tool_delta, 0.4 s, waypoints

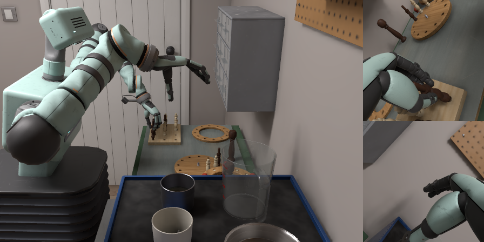R 16 266 836, 43 90 8, 89 -43 17, 81, tips 13 -10 103, 18 89 104, 3 90 105. L -126 619 1395, 0 100 0, -86 0 51, 9, tips 13 -28 104, 20 -49 105, 6 -50 105. Base. Camera 710, 0 39 92, 100 0 0

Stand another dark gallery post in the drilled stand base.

R499499500500500500500t500500500i500500500m500500500 L533440472500500500491t500494499i499504499m500504498 B500500500
